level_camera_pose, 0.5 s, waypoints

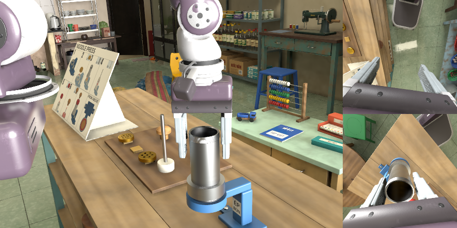R 39 261 552, 0 100 0, -99 0 16, 62. L -474 93 814, 0 100 0, -98 0 -22, 94. Base. Camera 1287, -2 33 94, 100 6 0
R510565388500600500401500516062 L381523453500600500402500478094 B500500500

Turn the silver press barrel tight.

R510566388500600500401500485062
